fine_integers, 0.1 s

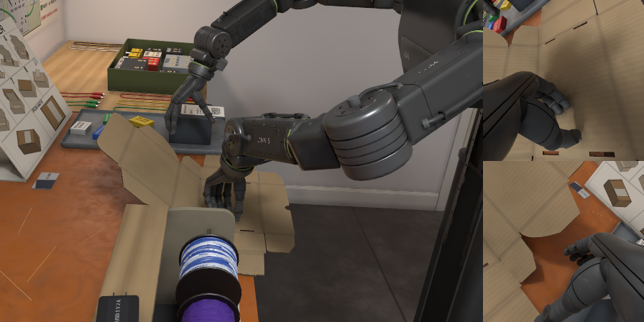R 551 -214 95, -29 15 -95, 93 26 -24, 81, tips 13 -10 103, 18 89 104, 3 90 105, -11 90 103, -23 86 87. L 460 55 19, -10 18 -98, -42 88 21, 30, tips 13 -18 105, 18 -60 105, 3 -61 105, -10 -62 102, -23 -63 92. Base. Camera 535 981 563, -8 -90 -42, -99 5 9
55061,-21377,9540,-17331,-22181,838,8060,1252,-1012,10336,1813,8897,10420,328,8969,10531,-1060,8971,10255,-2306,8614,8669,45977,5505,1900,6815,-29952,-3109,2981,1287,-1778,10465,1773,-5975,10524,344,-6062,10518,-1046,-6184,10229,-2301,-6309,9156,0,0,0

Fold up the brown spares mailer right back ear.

53758,-21717,9099,-16693,-22065,607,8060,1260,-1033,10350,1807,8923,10474,331,8988,10528,-1056,8967,10259,-2328,8807,8571,45876,5596,1066,6851,-29939,-3180,3063,1299,-1747,10469,1772,-6115,10568,345,-6067,10522,-1048,-6197,10228,-2360,-6345,9173,1,-5,0
